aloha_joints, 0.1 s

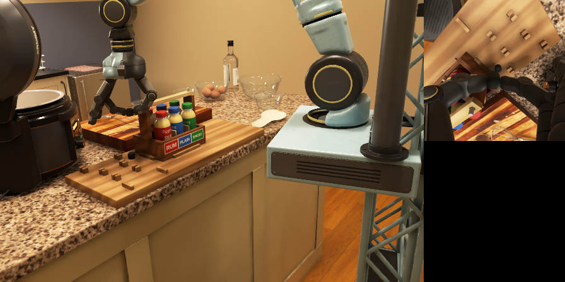R joints 3 18 20 116 -7 46 -8, 603 135 183, 2 2 -100, 88 48 2, 16, tips 0 -22 157, 30 98 175, 0 17 160, -30 96 176. Torso joints 550. Camera -44 982 470, 40 -85 -34, -91 -41 -5
[0.056, 0.309, 0.343, 2.023, -0.127, 0.810, -0.143, 0.10, 0.000, -0.022, 0.157, 0.030, 0.098, 0.175, 0.000, 0.017, 0.160, -0.030, 0.096, 0.176, 0.550]

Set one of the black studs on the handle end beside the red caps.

[0.076, 0.251, 0.289, 2.013, -0.080, 0.877, 0.004, 0.00, 0.000, -0.014, 0.153, 0.030, 0.096, 0.176, 0.000, 0.003, 0.153, -0.030, 0.095, 0.177, 0.550]
